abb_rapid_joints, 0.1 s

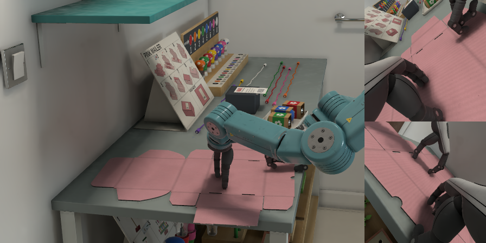R joints 15 22 -56 122 -15 -77 49, 380 -49 2, 16 3 -99, 96 22 16, 30, tips 17 15 107, 16 77 108, 6 43 74. L joints 51 16 -45 71 64 -69 -45, 536 57 17, 1 0 -100, -25 97 0, 59, tips 15 -10 125, 21 -83 125, 5 -84 125. Torso joints 322. Base. Camera 331 1531 653, 20 -93 -30, -98 -20 -3
T_ROB_R: MoveAbsJ [15.2,21.9,-56.0,122.4,-14.7,-76.9,48.6], vmax, fine, tool0;
T_ROB_R: g_MoveTo 30.3;
T_ROB_R: Set_thumb [16.8,15.1,107.2];
T_ROB_R: Set_index [16.1,77.2,107.7];
T_ROB_R: Set_middle [6.2,43.5,73.9];
T_ROB_L: MoveAbsJ [50.7,15.6,-44.7,70.8,64.3,-68.6,-45.2], vmax, fine, tool0;
T_ROB_L: g_MoveTo 59.2;
T_ROB_L: Set_thumb [14.7,-9.5,124.5];
T_ROB_L: Set_index [21.4,-83.3,125.2];
T_ROB_L: Set_middle [4.6,-84.1,125.1];
Set_torso [321.8];
Set_base [0.0,0.0,0.0];

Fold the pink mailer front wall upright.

T_ROB_R: MoveAbsJ [13.3,23.1,-56.9,123.0,-20.8,-72.6,51.0], vmax, fine, tool0;
T_ROB_R: g_MoveTo 28.3;
T_ROB_R: Set_thumb [16.1,16.9,106.3];
T_ROB_R: Set_index [15.9,77.6,106.9];
T_ROB_R: Set_middle [6.1,43.4,73.8];
T_ROB_L: MoveAbsJ [49.9,15.7,-44.8,69.8,64.5,-68.1,-46.3], vmax, fine, tool0;
T_ROB_L: g_MoveTo 65.9;
T_ROB_L: Set_thumb [16.7,-4.1,124.6];
T_ROB_L: Set_index [20.8,-83.5,125.3];
T_ROB_L: Set_middle [3.6,-85.1,125.1];
Set_base [0.1,0.1,0.0];
